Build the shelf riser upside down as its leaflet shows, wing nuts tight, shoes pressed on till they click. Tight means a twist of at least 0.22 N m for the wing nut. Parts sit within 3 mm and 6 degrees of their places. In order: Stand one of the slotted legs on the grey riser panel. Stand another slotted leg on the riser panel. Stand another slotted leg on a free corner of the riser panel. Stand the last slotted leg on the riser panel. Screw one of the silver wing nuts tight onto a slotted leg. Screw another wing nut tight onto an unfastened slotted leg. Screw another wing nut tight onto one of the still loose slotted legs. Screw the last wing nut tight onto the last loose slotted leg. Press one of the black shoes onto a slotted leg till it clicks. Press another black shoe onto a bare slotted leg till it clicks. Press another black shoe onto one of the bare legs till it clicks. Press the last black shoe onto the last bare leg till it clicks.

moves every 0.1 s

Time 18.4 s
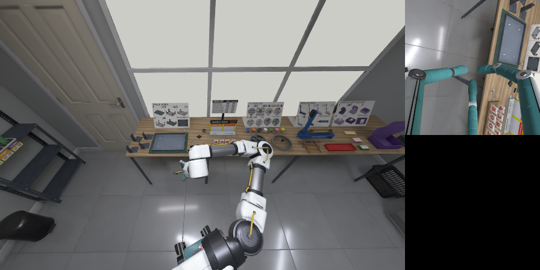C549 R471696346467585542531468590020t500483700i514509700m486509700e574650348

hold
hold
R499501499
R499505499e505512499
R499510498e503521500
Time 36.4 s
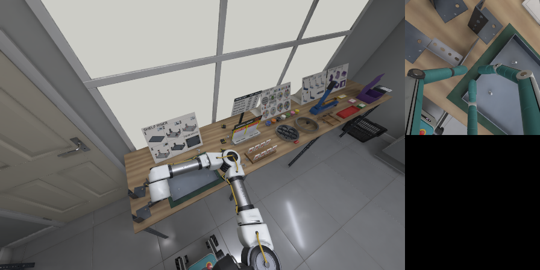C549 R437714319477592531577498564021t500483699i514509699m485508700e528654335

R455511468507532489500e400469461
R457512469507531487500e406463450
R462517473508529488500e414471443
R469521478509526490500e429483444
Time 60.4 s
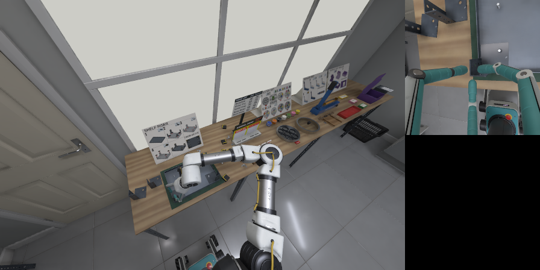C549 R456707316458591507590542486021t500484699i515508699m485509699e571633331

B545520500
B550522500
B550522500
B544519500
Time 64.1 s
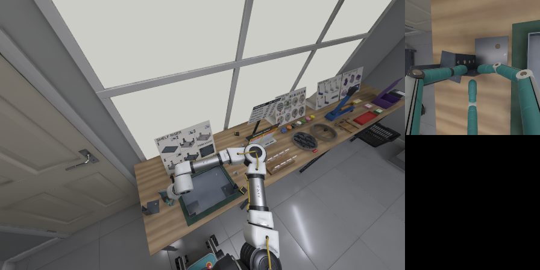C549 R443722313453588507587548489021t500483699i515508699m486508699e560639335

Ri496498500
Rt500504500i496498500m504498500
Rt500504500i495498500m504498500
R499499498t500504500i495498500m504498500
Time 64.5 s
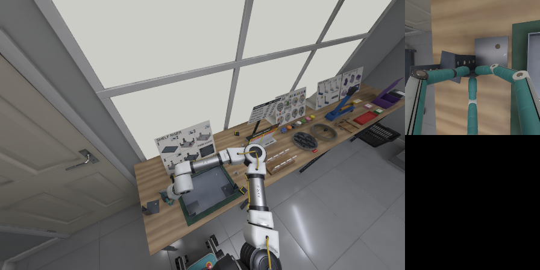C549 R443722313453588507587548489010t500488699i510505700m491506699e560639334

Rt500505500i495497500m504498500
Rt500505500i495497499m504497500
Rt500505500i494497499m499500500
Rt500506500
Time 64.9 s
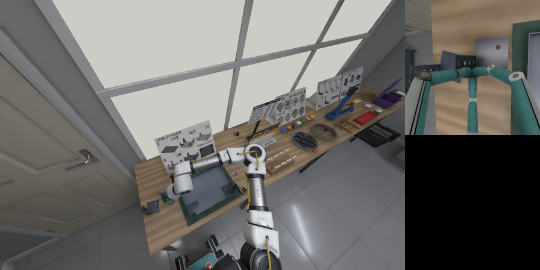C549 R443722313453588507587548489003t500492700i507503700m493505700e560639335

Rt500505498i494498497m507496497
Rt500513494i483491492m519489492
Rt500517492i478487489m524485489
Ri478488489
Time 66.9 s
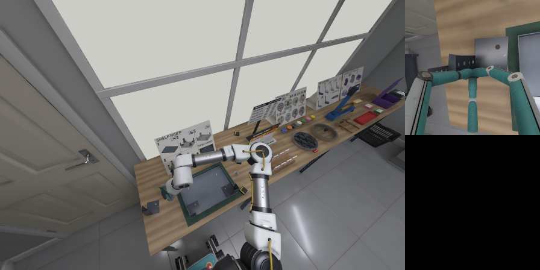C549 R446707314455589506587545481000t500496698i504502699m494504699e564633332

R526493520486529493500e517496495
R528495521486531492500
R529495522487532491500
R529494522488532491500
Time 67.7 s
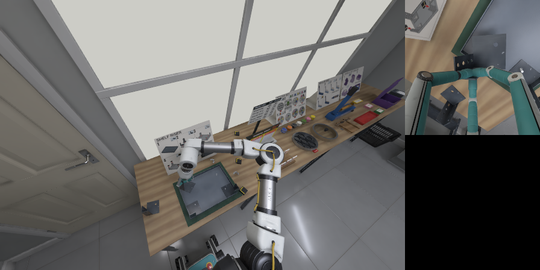C549 R468705330478597502549513414000t500496698i504502699m494504699e573629329

R529496522493533490500
R530497522494534490500
R529497523495534490500
R529497523497534489500
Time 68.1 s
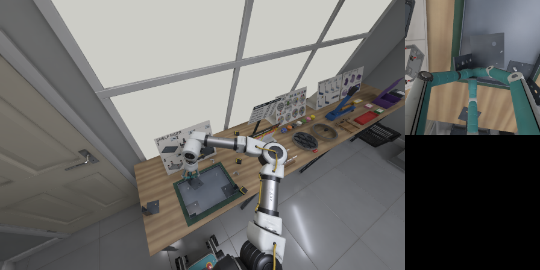C549 R481704340492600499504500400000t500496698i504502699m494504699e575627327

R530498522498533489500
R530499522498533489500
R531499523499534489500e499494498
R531499523501534488500
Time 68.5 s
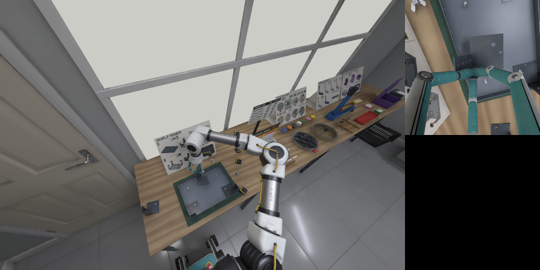C549 R491704347503600497468499405000t500496698i504502699m494504699e575625326

R530499523502533488500
R530501523503533488500
R531502524504533488500
R532502524505533488500
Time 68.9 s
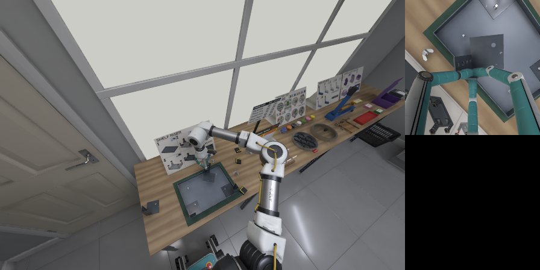C549 R503705357516599495432508427000t500496698i504502699m494504699e574624326

R531501524506533488500
R531501523507533488500
R531502523508532487500e490498502
R529505522509532487500e488499503
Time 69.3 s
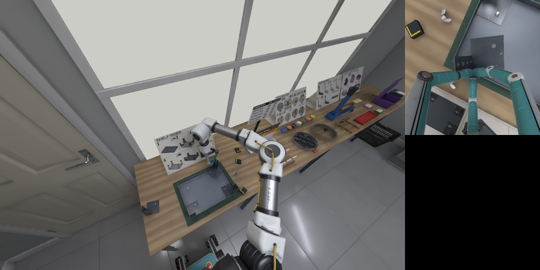C549 R517707367529595493409526467000t500496698i504502699m494504699e572624326

R523511518510531487500e484504506
R517518513510529488500e487516510
R509515506508519491500e490516509
R504507501504509495500
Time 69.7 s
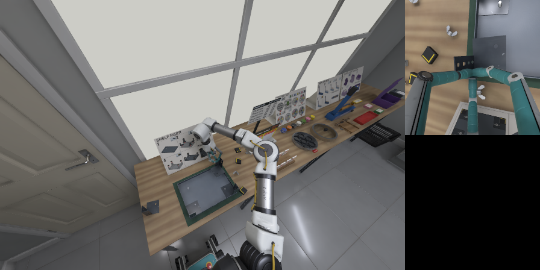C549 R525712372540591491409541504000t500496698i504502699m494504699e568627329

hold
hold
R499498499
R499499499500500500500
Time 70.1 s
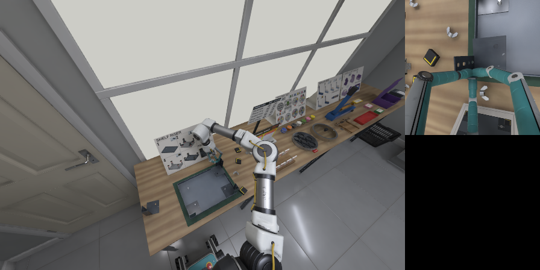C549 R525712372541591491409542506000t500496698i504502699m494504699e567627329

R499502500500502500500
R499504501500504501500
R499507501500504501500
R500507501
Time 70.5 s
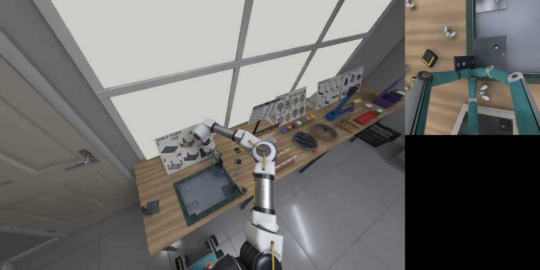C549 R525714373540591490409541510000t500496698i504502699m494504699e567628329

R500505501
R501502501
R500501500
R500501499
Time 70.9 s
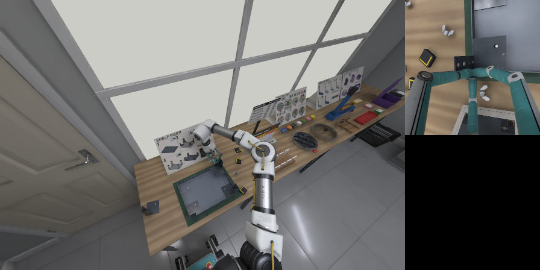C549 R525717374540591490409541510000t500496698i504502699m494504699e567629330

R499502498
R499503497502500499500
R498506495504500498500
R498507493506500498500
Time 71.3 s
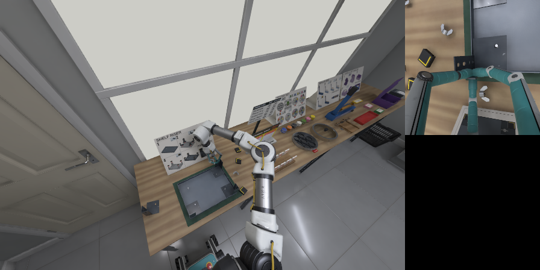C549 R525718374541591491410542511000t500496698i504502699m494504699e567630330

R498505494
R499501496
hold
hold
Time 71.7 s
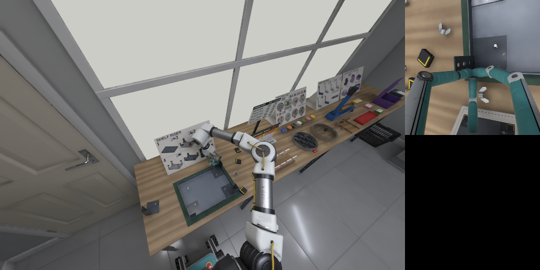C549 R525720373542591495410542513000t500496698i504502699m494504699e567629330

Rt500511495i485491493m516490493
Rt500501500i500500501m500500501
Rt500499500i501501500m499500500
Rt500499500i501501500m499501500
Rt500499499i501501499m499501499
R500499499501500500500t500498499i502501499m499501499
Rt500491500i509506499m493504499
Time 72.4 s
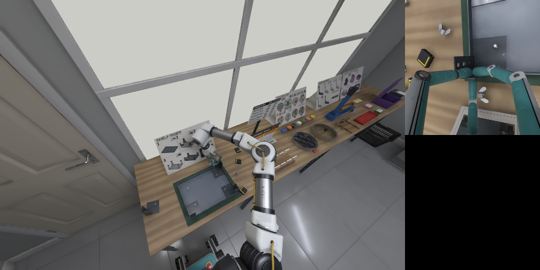C549 R525720373542591495410542513005t500492698i507503699m491506699e567629330

Rt500489501i509506500m494503500
Rt500493501i506504501
Ri501501501
R499490498t500501500
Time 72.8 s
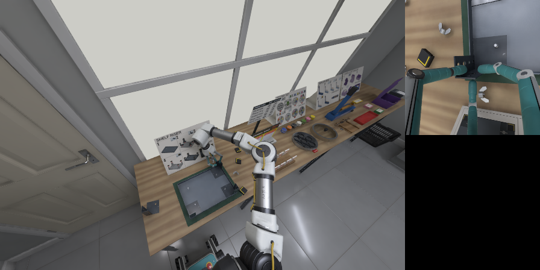C549 R525720373542591495410542513022t500482699i515509700m485509699e568629330

R499474498
R496462496500498501500
R492461491500493504500
R484471484500486508500
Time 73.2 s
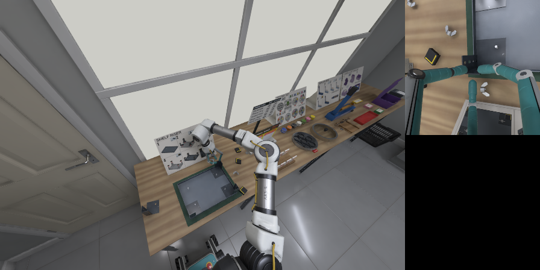C549 R524710372540592497409540510021t500483699i515508700m485509699e569625328

R475482476500478512500
R469490470501472514500e523496491
R465494468503469515500e527498490
R464495466505468515500e525501491
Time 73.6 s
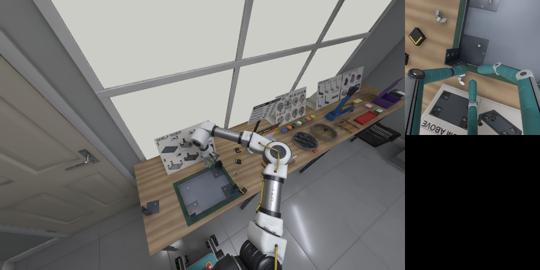C549 R513706363524597509405525480021t500483699i515508700m485509699e577622324

R464496466506468514500e524503492
R464496467508468513500
R464496467509467512500
R464497466511467510500
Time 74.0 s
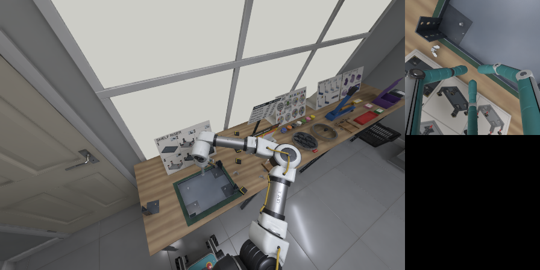C549 R498705353501597523418514445021t500483699i515508700m485509699e584623322

R463498466512467508500
R461498466512467506500e501500500
R460499465513467504500e494495501
R459499465513467502500
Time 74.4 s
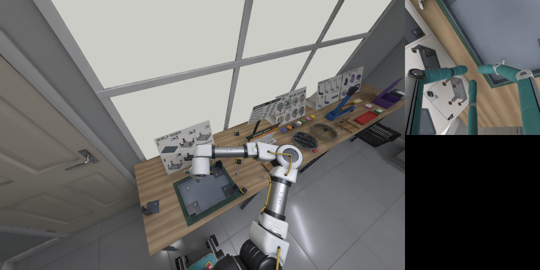C549 R485704343483593533441518421021t500483699i515508700m485509699e583622322

R458501464513467501500
R457502464513467499500
R456502464513467497500e466489506
R455502464513467495500
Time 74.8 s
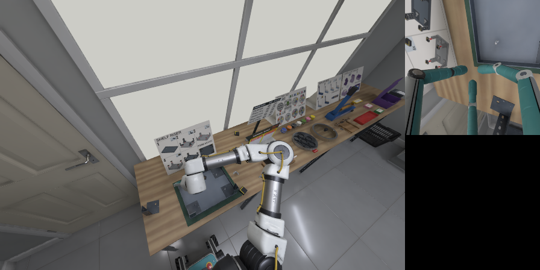C549 R466705329467586538483534408021t500483699i515508700m485509699e573618324

R454503464512467493500
R454505464511467492500e453493505
R454505465509466491500e454495503
R454505465509466490500e454496502
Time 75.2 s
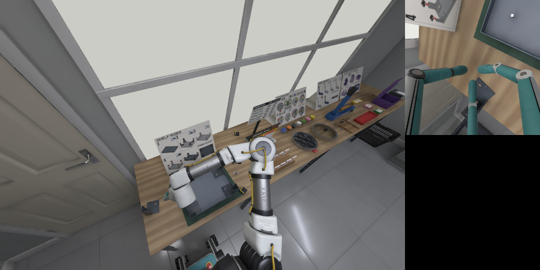C549 R452706318460584536520546413021t500483699i515508700m485509699e554614326

R454505465508466490500e453499500
R454506466508466491500e454502499
R453506465507466492500e455505498
R454506466508466492500
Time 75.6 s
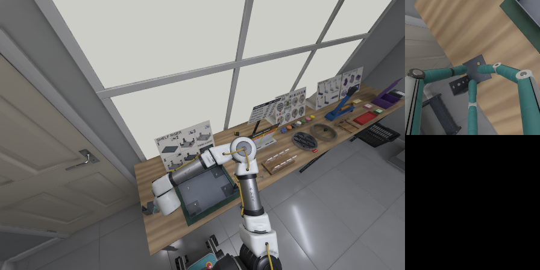C549 R435709305458586527559549436021t500483699i515508700m485509699e536614325

R454506465508466493500
R463505472506472495500
R478502483503483498500
R492500493
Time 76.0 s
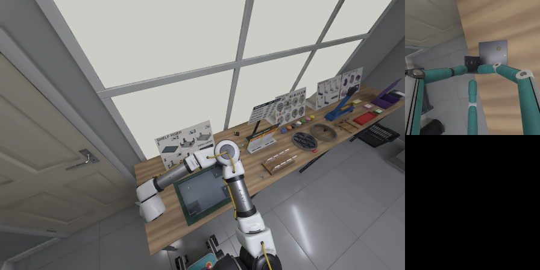C549 R420711293457588517583547469021t500483699i515508700m485509699e523617324

hold
hold
hold
hold
hold
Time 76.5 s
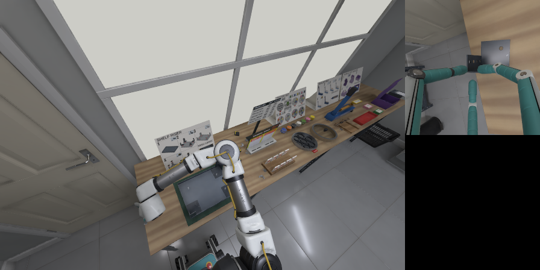C549 R419711293456588517583547470021t500483699i515508700m485509699e523617324

R500499499
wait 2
R500507499501500500500
R501515499
R501520499
